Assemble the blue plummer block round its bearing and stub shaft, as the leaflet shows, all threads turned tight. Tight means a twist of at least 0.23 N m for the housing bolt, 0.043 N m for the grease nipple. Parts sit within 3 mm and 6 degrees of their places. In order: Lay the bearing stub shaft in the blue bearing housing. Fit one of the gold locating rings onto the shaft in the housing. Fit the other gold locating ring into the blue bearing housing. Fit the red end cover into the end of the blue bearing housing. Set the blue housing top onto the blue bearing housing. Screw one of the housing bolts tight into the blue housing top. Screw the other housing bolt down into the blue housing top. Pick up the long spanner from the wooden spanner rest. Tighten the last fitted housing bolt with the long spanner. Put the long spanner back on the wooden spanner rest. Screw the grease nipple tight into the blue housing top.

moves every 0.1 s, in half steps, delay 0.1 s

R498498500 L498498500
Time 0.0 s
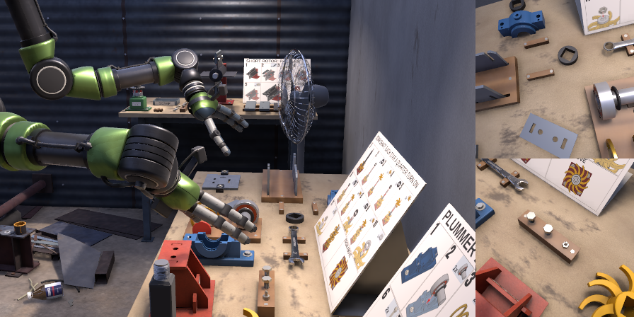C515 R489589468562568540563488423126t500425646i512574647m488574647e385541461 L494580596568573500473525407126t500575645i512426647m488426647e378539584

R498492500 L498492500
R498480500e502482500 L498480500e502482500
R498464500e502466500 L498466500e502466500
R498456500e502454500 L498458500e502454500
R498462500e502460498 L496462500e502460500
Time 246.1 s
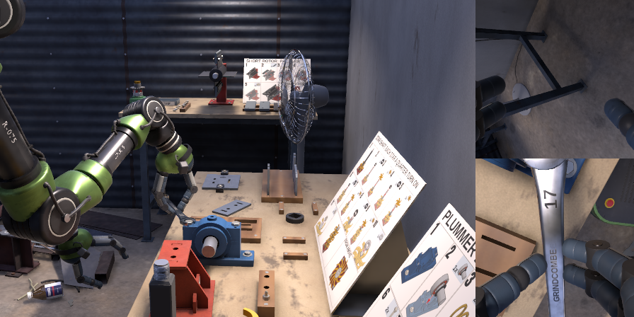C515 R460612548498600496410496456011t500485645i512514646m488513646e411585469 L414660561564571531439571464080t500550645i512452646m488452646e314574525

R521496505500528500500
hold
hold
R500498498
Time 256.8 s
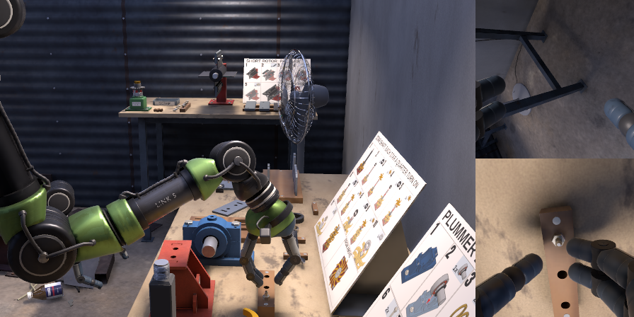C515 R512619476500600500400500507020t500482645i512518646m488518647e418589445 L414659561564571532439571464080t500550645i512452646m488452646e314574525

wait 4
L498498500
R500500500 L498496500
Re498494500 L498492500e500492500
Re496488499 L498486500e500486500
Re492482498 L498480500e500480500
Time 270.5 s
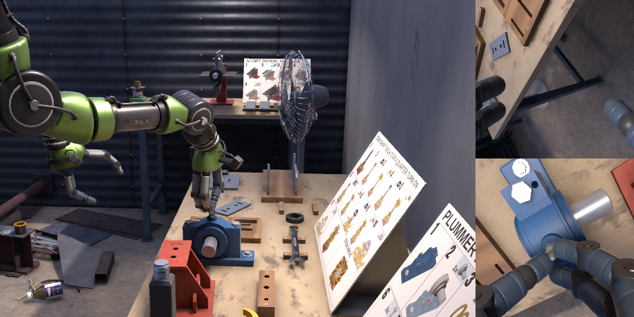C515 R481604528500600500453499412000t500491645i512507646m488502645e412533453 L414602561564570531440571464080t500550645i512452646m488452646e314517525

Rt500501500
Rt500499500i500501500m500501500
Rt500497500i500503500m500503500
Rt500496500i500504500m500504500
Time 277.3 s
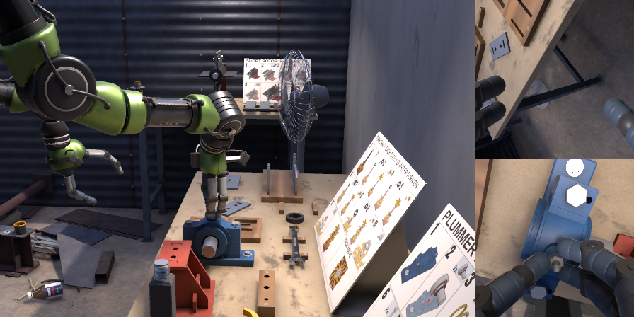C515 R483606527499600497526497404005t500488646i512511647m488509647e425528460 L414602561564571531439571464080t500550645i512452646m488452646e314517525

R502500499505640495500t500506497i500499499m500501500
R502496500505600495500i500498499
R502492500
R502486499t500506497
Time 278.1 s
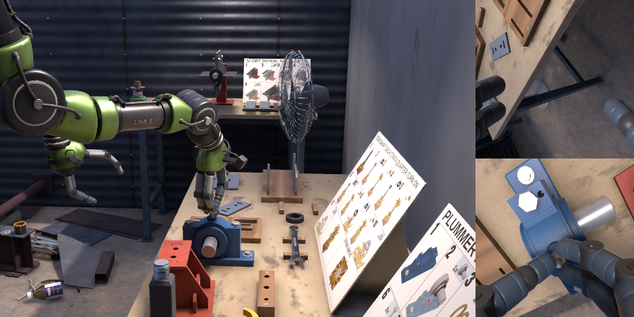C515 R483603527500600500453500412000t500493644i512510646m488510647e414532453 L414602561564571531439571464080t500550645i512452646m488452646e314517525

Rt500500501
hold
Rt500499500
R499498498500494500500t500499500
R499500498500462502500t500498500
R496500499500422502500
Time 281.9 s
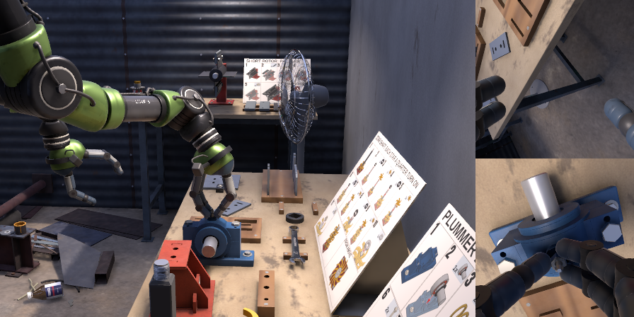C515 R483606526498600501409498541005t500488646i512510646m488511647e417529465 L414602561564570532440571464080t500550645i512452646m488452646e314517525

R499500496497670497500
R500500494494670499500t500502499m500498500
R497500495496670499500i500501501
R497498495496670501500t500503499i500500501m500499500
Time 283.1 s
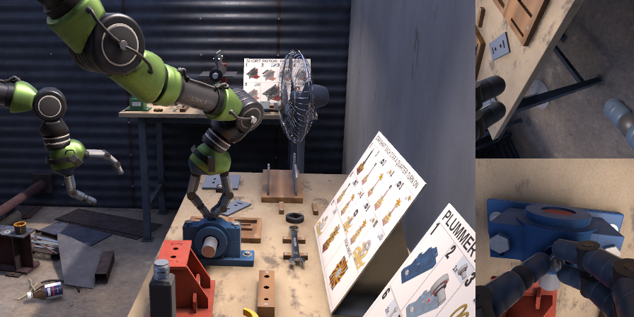C515 R482606527501600499600499504002t500488646i512507645m488508645e441512478 L414603561564571531439571464080t500550645i512452646m488452646e314517525

R502500500502670500500
R502500500504672501500
R502500499504672501500
R502500499504672499500
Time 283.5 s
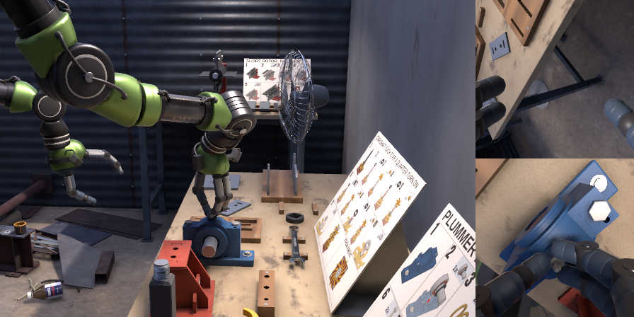C515 R483606527501600498565498424002t500488646i512506645m488508645e431524465 L414602561564571531440571464080t500550645i512452646m488452646e314517525

R502500499502666499500
R502500499503656497500i500502500
R504498499505638497500
R502494499505600495500
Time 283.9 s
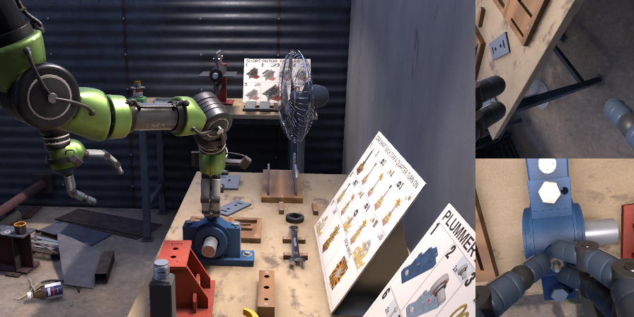C515 R483606527499600497485497401002t500488646i512506645m488508645e419531456 L414603561564571531440571464080t500550645i512452646m488452646e314517525

R502490499i500499500
R502486499
R500482498
R500484498t500505498m500497499
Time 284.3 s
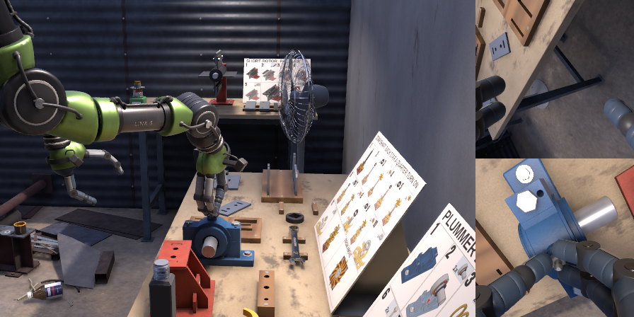C515 R483605527500600500453499412000t500490645i512506645m488509646e414532454 L414602561564571531439571464080t500550645i512452646m488452646e314517525

Rt500502499m500498499
R500494500500500500500t500501500i500501501m500499500
hold
hold
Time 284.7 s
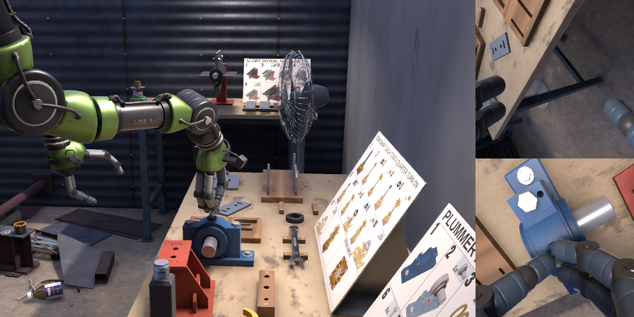C515 R483603527500600500453500412000t500492644i512507646m488508646e414532453 L414602561564571531439571464080t500550645i512452646m488452646e314517525

hold
R497498497500460500500t500499500m500500501
R496498499500422500500
R494498499500382502500
R496500499501358502500t500498501i500502501m500501500
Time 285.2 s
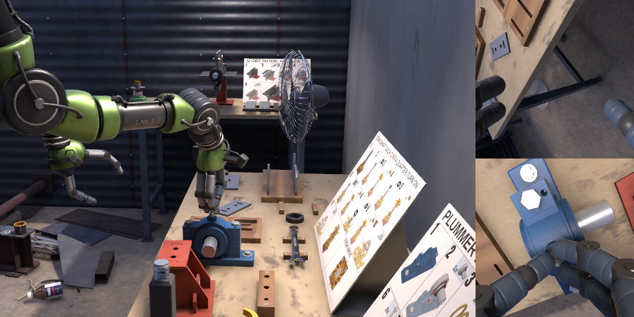C515 R483603527500600499466499406000t500491645i512507646m488508647e415532454 L414602561564571531439571464080t500550645i512452646m488452646e314517525

R496500501501342502500
R496498499503334503500
R494496499503332503500i500501500
R495496497503332503500
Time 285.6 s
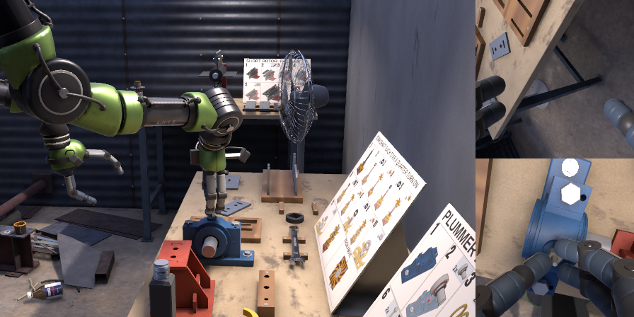C515 R483604527501600498542498409004t500488646i512509647m488509647e424528459 L414603561564571532439571464080t500550645i512452646m488452646e314517525

R495496497501332504500
R495496495499330504500t500501499
R497496495499330504500
R498494493497330503500t500502499
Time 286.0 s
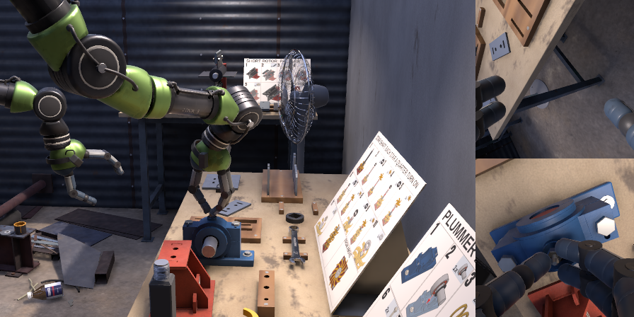C515 R483604527501600500597499476004t500488646i512509647m488509647e436519470 L414603561564571532439571464080t500550645i512452646m488452646e313517525

R498494493497332503500
R498494493498330501500
R500496494498330501500
R502496492496330499500
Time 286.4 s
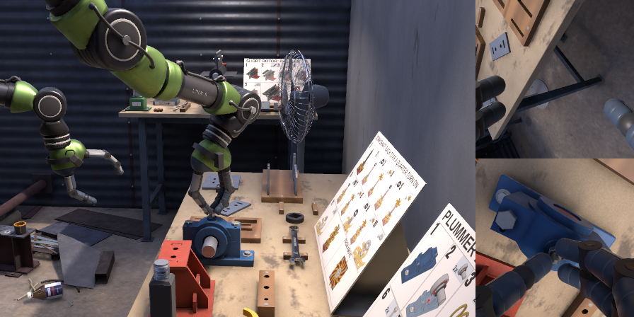C515 R483604527500600501580499561003t500489645i512509647m488509647e441510481 L414603561564571531439571464080t500550645i512452646m488452646e313517525

R503498495496330499500t500500501
R503498495497330497500t500499500
R505498497499330498500
R505498497499330496500
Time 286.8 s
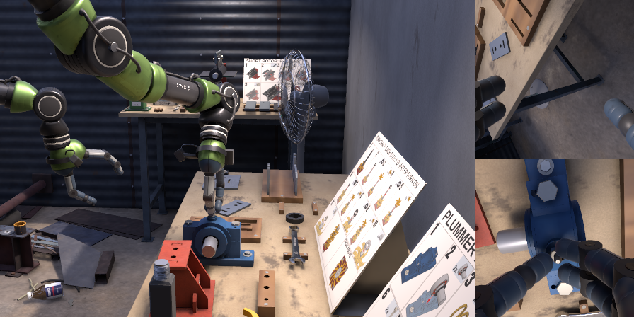C515 R483604526498600501502499600003t500490646i512509647m488509647e433515482 L414603561564571531439571464080t500550645i512452646m488452646e313517525

R505496497499330496500
R503496497499330496500
R502496499501330496500
R502496500501330494500
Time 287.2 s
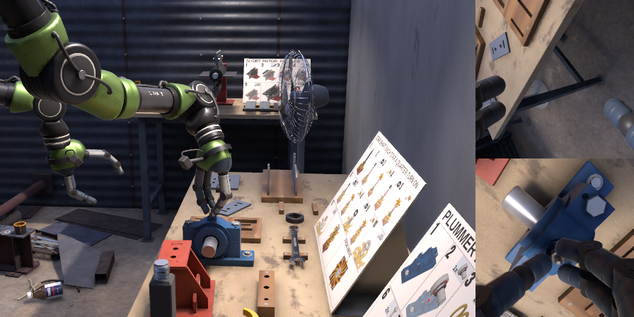C515 R483604527497600500424498564003t500489645i512509647m488509647e421525471 L414603561564571531439571464080t500550645i512452646m488452646e314517525

R504500501503356495500
R504506501504404493500
R504510501
R502512500
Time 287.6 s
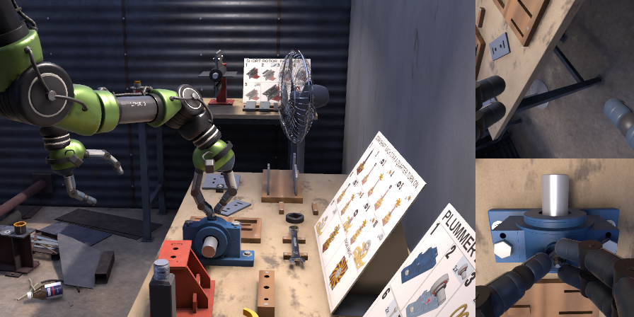C515 R483604527498600498400498491003t500489645i512509647m488509647e414531460 L414602561564571531439571464080t500550645i512452646m488452646e314517525

R500510498500522498500
R499508496500572500500
R500506494500620500500
R501502494500650498500
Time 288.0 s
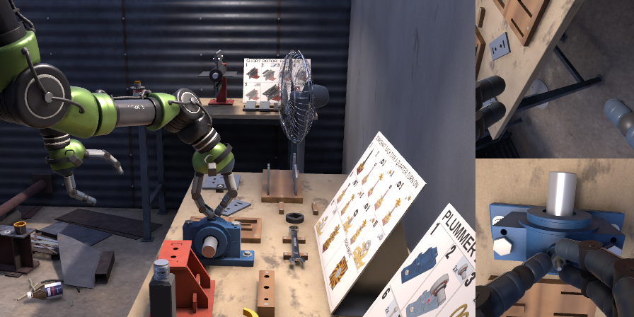C515 R483606527499600499400499495004t500489645i512509647m488510647e414531460 L414602561564570531440571464080t500550645i512452646m488452646e314517525

R500502494499664498500t500501500i500501500
R500502494497668497500
R499502496496670499500
R499502496496670499500i500502501
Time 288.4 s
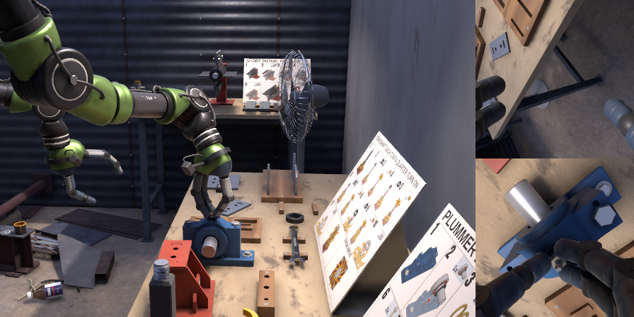C515 R483606526499600502427498569004t500488645i512508646m488510646e422525471 L414602561564570532440571464080t500550645i512452646m488452646e314517525

R497502495496670499500t500502500m500499501
R497500495496670501500
R497500495496670501500i500503502
R497500495497670503500i500504502
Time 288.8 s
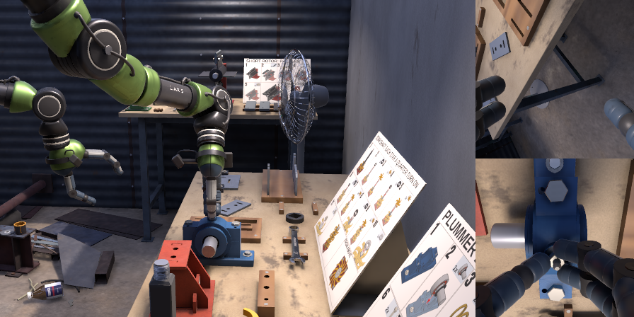C515 R483606527501600502508498600003t500488646i512508646m488509646e434513483 L414602561564570532440571464080t500550645i512452646m488452646e314517525

R497502495498670501500t500504499m500501501
R497502495500670502500i500505502
R497502497500670502500m500502502
R499502498500670502500t500505498
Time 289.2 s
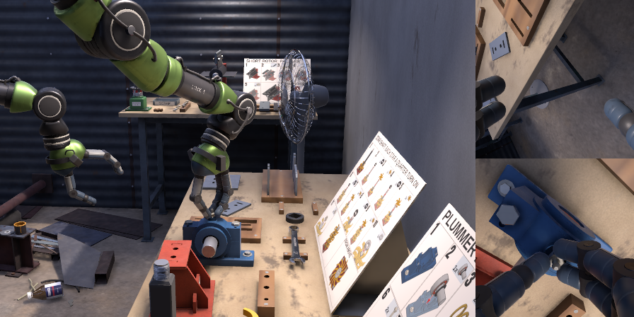C515 R482606527502600500583499556003t500488646i512508646m488508646e443508483 L414603561564571531440571464080t500550645i512452646m488452646e314517525

R498502500501672502500i500505502
R500504500501672502500i500505502m500502501
R500504500503672503500t500506498
R500504500504670501500i500499500
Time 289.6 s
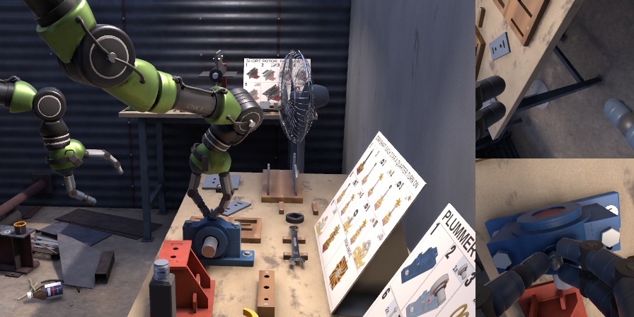C515 R483606527502600498596498471006t500487646i512512648m488509647e437518471 L414602561564570531440571464080t500550645i512452646m488452646e314517525

R500504498504670501500t500507497i500497499m500502501
R500504498504670499500t500507497
R500504498504666499500t500507497i500498499
R500502498505656497500t500507497
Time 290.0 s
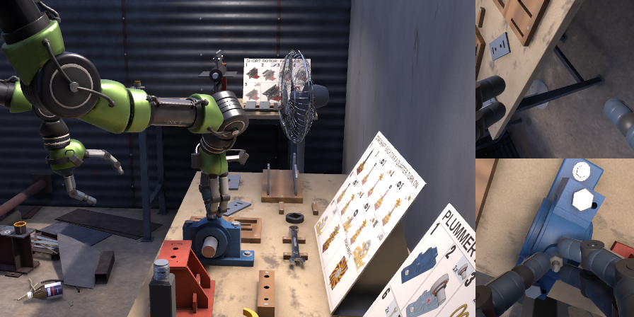C515 R483606527500600497537498407005t500488646i512511647m488509647e425528460 L414602561564571531440571464080t500550645i512452646m488452646e314517525

R502502499505640497500
R502498500505600497500t500508497
R500494500
R500490500503526497500
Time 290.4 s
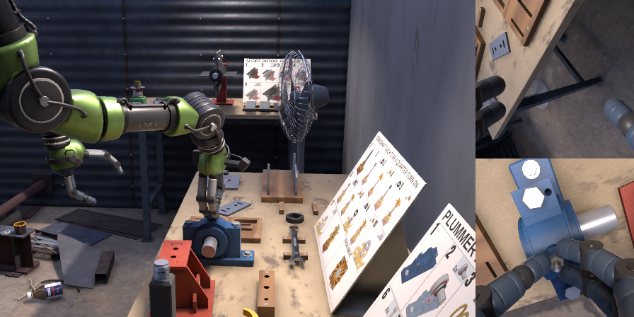C515 R483606527499600498463498407004t500489646i512510647m488510647e415532454 L414602561564570531440571464080t500550645i512452646m488452646e314517525

R499486498
R499486498t500504498
Rt500502499m500498499
Rm500498499
